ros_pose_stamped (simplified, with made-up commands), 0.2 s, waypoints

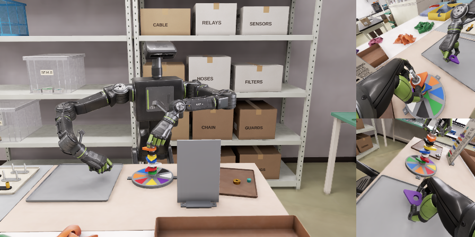R 398 -348 41, -35 13 -93, 33 94 1, 23, tips 16 20 107, 17 72 108, 6 45 62, -10 42 56, -22 41 51. L 453 -114 162, -21 -31 -93, -82 57 0, 21, tips 18 -21 107, 18 -70 108, 7 -44 64, -10 -43 57, -22 -41 51. Base. Camera 1701 -311 642, -93 24 -26, 25 97 0
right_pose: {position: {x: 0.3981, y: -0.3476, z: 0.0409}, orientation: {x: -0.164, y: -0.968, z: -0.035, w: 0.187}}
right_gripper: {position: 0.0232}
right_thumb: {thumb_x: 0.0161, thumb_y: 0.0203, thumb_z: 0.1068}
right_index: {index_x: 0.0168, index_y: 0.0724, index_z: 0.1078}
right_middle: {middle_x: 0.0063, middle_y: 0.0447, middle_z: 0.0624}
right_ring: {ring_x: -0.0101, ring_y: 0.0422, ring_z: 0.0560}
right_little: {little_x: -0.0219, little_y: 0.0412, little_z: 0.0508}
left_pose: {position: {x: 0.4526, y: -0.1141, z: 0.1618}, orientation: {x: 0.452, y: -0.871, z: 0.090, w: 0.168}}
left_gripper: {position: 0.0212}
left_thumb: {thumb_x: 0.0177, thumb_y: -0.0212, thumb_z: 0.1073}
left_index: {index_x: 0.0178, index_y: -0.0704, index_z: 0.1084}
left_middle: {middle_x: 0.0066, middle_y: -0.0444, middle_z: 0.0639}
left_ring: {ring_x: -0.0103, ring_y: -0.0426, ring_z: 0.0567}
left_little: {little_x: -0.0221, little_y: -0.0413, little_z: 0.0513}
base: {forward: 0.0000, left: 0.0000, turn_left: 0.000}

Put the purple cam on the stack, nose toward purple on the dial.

right_pose: {position: {x: 0.4033, y: -0.3241, z: 0.0735}, orientation: {x: -0.256, y: -0.948, z: -0.053, w: 0.184}}
right_gripper: {position: 0.0082}
right_thumb: {thumb_x: 0.0163, thumb_y: 0.0233, thumb_z: 0.1058}
right_index: {index_x: 0.0176, index_y: 0.0681, index_z: 0.1065}
right_middle: {middle_x: 0.0063, middle_y: 0.0445, middle_z: 0.0635}
right_ring: {ring_x: -0.0102, ring_y: 0.0424, ring_z: 0.0557}
right_little: {little_x: -0.0216, little_y: 0.0416, little_z: 0.0512}
left_pose: {position: {x: 0.4543, y: -0.1082, z: 0.1717}, orientation: {x: 0.479, y: -0.857, z: 0.094, w: 0.165}}
left_gripper: {position: 0.0222}
left_thumb: {thumb_x: 0.0174, thumb_y: -0.0205, thumb_z: 0.1064}
left_index: {index_x: 0.0171, index_y: -0.0729, index_z: 0.1073}
left_middle: {middle_x: 0.0066, middle_y: -0.0434, middle_z: 0.0729}
left_ring: {ring_x: -0.0103, ring_y: -0.0406, ring_z: 0.0637}
left_little: {little_x: -0.0211, little_y: -0.0393, little_z: 0.0573}
base: {forward: 0.0000, left: -0.0001, turn_left: 0.000}
